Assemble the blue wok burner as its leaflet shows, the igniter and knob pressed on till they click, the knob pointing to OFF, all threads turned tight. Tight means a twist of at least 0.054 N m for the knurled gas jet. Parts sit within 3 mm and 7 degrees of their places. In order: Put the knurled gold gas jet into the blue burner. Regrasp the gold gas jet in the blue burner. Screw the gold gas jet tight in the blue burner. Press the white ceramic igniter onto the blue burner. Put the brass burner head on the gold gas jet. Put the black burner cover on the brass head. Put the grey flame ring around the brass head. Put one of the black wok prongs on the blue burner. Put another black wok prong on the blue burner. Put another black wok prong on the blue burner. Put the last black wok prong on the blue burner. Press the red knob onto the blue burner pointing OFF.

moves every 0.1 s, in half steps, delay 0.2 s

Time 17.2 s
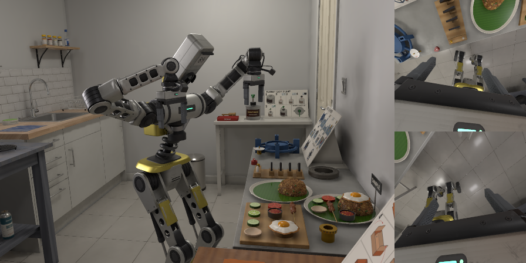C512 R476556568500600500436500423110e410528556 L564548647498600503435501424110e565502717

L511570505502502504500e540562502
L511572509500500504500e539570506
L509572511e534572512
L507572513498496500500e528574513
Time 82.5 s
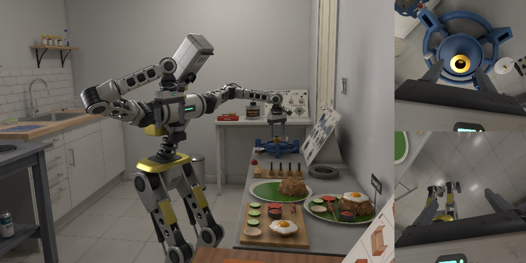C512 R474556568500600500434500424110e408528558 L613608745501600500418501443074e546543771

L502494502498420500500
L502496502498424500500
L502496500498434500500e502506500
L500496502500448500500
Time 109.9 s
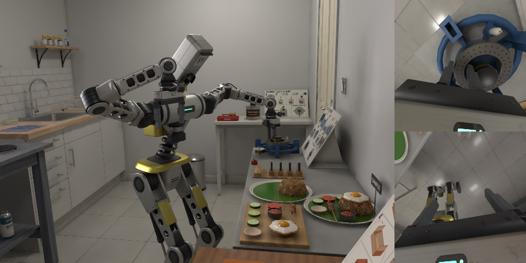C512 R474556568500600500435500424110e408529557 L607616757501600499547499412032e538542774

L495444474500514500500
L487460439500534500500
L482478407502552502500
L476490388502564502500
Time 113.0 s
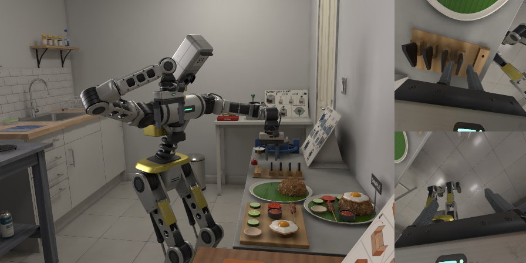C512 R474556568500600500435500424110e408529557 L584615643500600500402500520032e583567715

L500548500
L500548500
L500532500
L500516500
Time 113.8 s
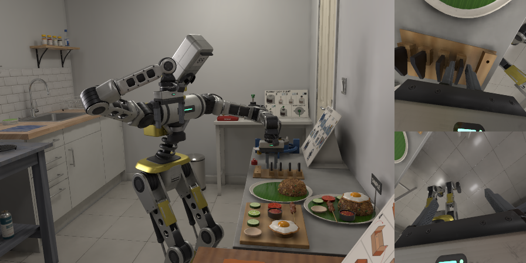C512 R474556568500600500435500424110e408529557 L584624643500600500402500520026e582570715

hold
hold
L500496500
L500470500
L502440504
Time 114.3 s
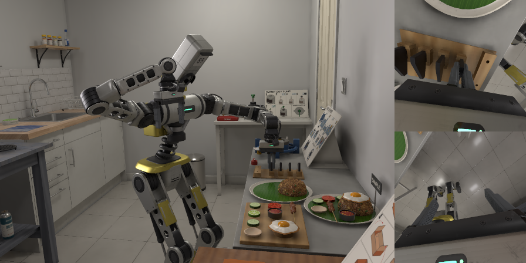C512 R474556568500600500435500424110e408529557 L584624643500600500402500520008e582570715

L509430525
L516436551e499462548
L525452580
L531466599
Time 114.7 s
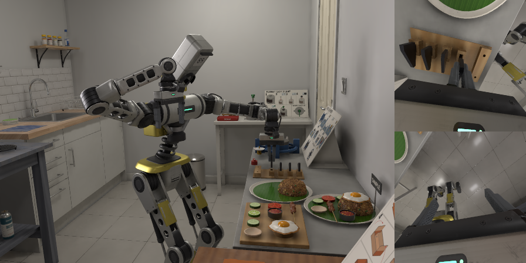C512 R474556568500600500435500424110e408529557 L584614645500600500402500521008e582567717

L534476609
L536482613500500500500
L536486613
L534486613
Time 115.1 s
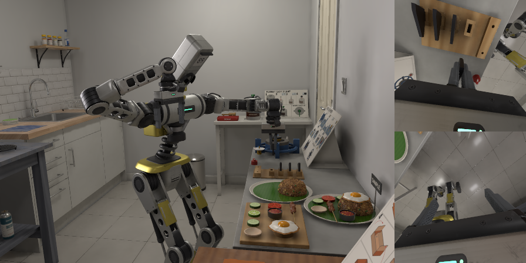C512 R474556568500600500435500424110e408529557 L591606666500600500402500520008e578560736

L536484611
L536486613
L536486611
L534486605
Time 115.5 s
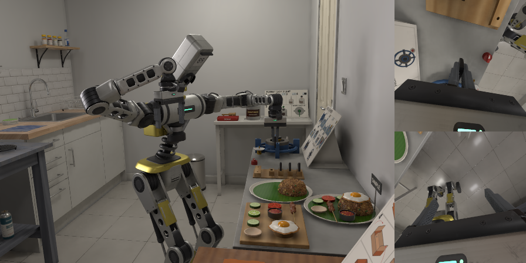C512 R474556568500600500435500424110e408529557 L598603690500600499402500521008e566553755

L528496588
L521504564
L512510537
L504512516
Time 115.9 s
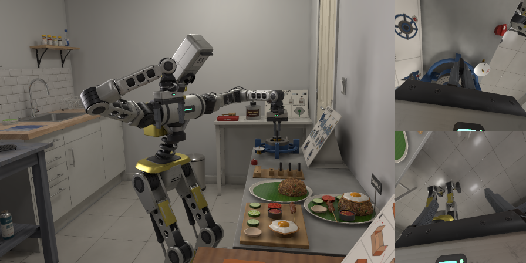C512 R474556568500600500435500424110e408529557 L605601713500600499402500520008e555548765

L501510506
L500506502
hold
hold
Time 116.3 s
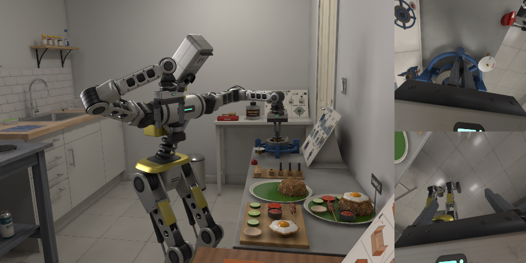C512 R474556568500600500435500424110e408529557 L607603718500600500402500521008e553547766

hold
L500500500
L500502498
L500506498
L500508500
L500510500
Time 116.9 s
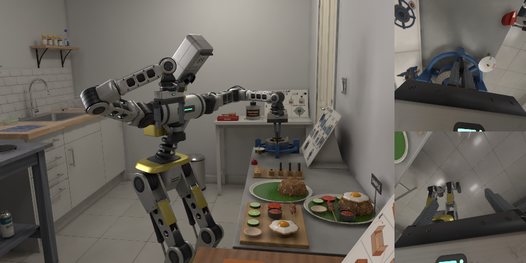C512 R474556568500600500435500424110e408529557 L607604718500600500402500520008e553547766

L500510500
L500510500
L500512500
L500510498
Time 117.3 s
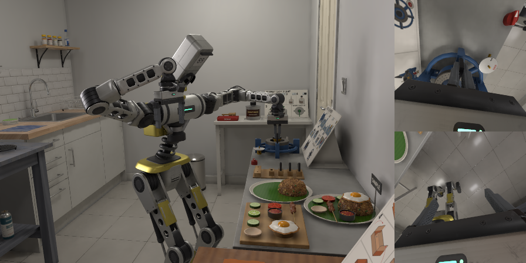C512 R474556568500600500435500424110e408529557 L607606718500600500402500520008e553547766

L500510498
L500510498
L500510498
L500510498498498500500
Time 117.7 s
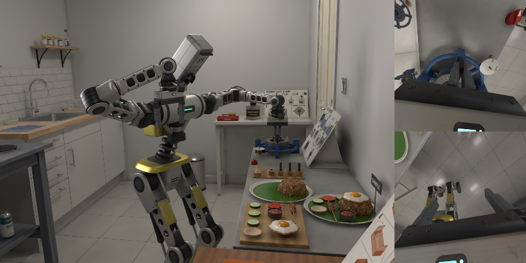C512 R474556568500600500435500424110e408529557 L607608718500600500402500520008e553547766

L500512500
L500508498
hold
L500500500
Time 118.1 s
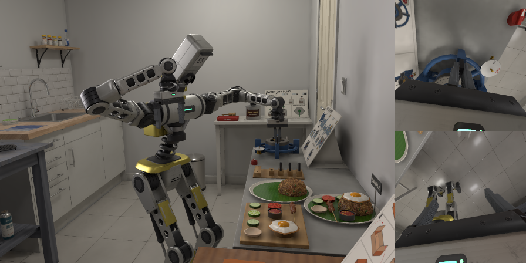C512 R474556568500600500435500424110e408529557 L607611718500600500402500519008e553547766

hold
hold
hold
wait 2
L500500498500500500518
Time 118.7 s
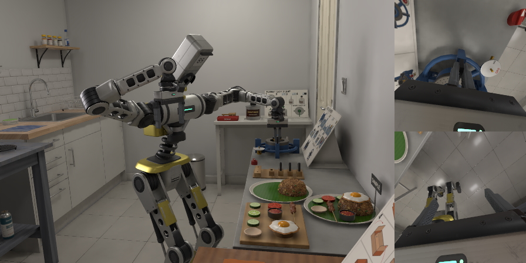C512 R474556568500600500435500424110e408529557 L607611718500600499402500520008e553547766

hold
hold
hold
L500482500
L500448500
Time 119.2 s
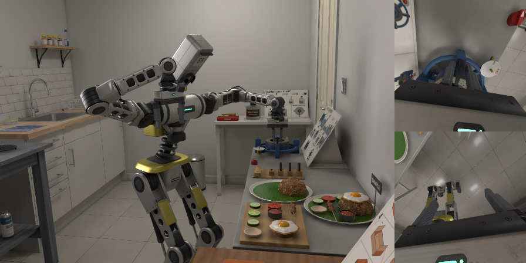C512 R474556568500600500435500424110e408529557 L607611718500600500402500520026e553547766

L496436482
L491452451
L485478417
L480500393
